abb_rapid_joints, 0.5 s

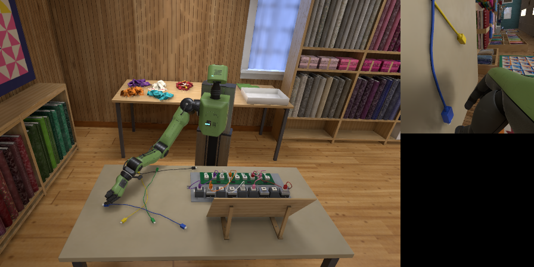R joints 35 22 72 -52 -44, 702 -428 882, 30 -72 -63, 92 38 0, 18, tips 15 24 124, 15 70 126, 7 43 74, -10 40 66. Torso joints 650. Base. Camera 1527 187 1801, -87 -16 -47, -21 98 6
MoveAbsJ [35.3,21.6,72.4,-51.6,-43.8], vmax, fine, tool0;
g_MoveTo 18.2;
Set_thumb [15.1,23.6,124.1];
Set_index [15.0,70.1,125.6];
Set_middle [6.6,43.5,74.0];
Set_ring [-9.9,40.1,65.7];
Set_torso [650.0];
Set_base [0.0,0.0,0.0];

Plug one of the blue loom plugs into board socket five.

MoveAbsJ [34.4,20.9,68.8,-47.7,-43.2], vmax, fine, tool0;
g_MoveTo 18.3;
Set_thumb [15.4,24.0,124.1];
Set_index [14.9,70.1,125.6];
Set_ring [-9.9,40.4,65.2];
